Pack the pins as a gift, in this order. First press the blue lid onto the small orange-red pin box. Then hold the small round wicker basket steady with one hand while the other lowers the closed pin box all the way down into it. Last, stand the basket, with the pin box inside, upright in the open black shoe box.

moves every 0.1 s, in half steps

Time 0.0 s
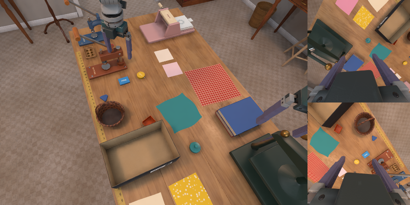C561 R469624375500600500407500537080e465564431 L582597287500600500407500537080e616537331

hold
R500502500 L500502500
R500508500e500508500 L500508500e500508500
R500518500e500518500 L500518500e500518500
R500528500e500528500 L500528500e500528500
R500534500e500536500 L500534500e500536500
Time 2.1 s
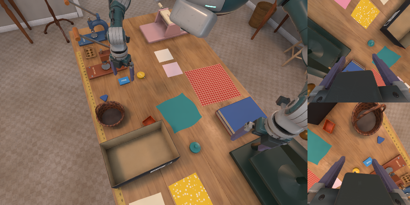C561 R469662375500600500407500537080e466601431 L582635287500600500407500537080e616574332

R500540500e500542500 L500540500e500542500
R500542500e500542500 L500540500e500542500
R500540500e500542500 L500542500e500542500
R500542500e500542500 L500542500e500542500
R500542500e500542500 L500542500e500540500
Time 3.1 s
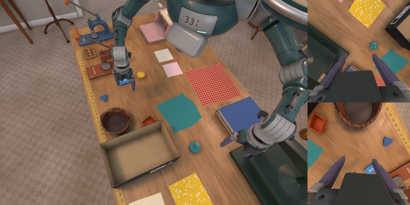C561 R469684375500600500407500537080e466623431 L582657287500600500407500537080e616596331

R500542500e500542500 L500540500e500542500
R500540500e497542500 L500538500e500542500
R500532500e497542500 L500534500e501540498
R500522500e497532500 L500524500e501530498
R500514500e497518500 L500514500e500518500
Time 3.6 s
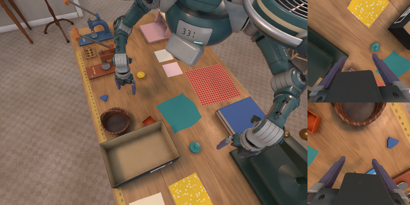C561 R469693375500600500407500537080e465633431 L582666287500600500407500537080e616606331

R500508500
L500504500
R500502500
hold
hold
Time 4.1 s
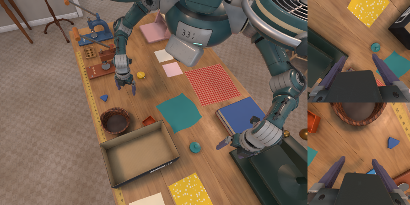C561 R469694375500600500407500537080e465634431 L582667287500600500407500537080e616607331

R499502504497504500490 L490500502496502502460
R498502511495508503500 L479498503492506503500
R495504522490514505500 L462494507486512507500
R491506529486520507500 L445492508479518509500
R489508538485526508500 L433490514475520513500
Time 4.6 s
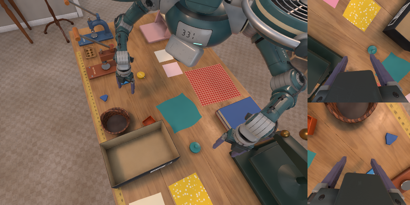C561 R468695379497600493411500545070e466632438 L575666288495599490410500544061e618608332

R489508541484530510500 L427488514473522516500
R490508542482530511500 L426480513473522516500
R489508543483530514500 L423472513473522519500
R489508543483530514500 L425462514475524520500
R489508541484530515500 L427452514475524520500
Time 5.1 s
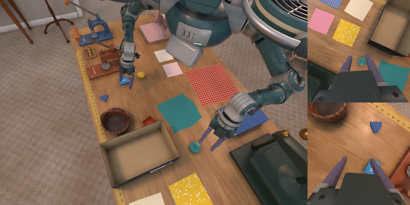C561 R465697390483597481426500568070e475627456 L555659292476592469421500561040e619611334

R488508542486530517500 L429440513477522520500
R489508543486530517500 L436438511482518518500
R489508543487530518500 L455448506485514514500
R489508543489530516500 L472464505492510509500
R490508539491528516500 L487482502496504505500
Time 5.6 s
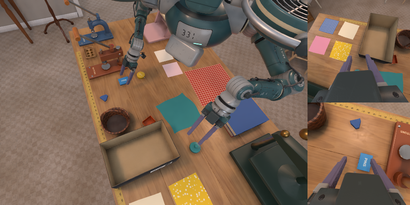C561 R462699401463590477447500585070e492625466 L542646295459583461431500572040e618610333

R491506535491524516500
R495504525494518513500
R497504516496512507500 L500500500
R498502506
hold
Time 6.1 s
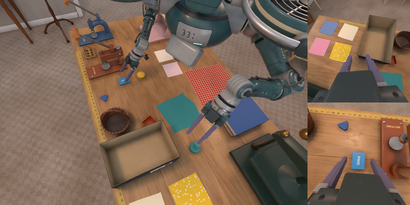C561 R460700407452585478460501592070e503624468 L541645295459582460431500572040e618610333

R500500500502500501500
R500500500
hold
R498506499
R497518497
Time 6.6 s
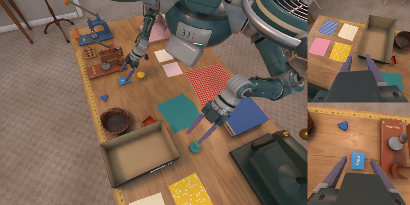C561 R460700407451585479460500592070e503625467 L541645295458582460431500572040e618610333

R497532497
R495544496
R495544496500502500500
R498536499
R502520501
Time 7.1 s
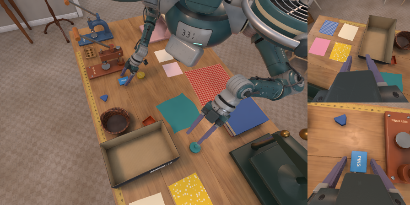C561 R459710406451585479461500592070e504629463 L541645295459582460431500572040e618610333

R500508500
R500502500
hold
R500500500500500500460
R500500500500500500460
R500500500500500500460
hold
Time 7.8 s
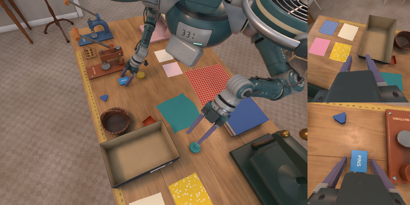C561 R459711406451585479461500592070e504630463 L541645295459582460431500572040e618610333

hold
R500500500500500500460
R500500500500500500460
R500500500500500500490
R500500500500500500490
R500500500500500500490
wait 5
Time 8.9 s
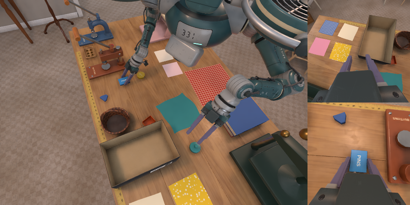C561 R459711406451585479461500592049e504630463 L541645295459582460431500572040e618610333

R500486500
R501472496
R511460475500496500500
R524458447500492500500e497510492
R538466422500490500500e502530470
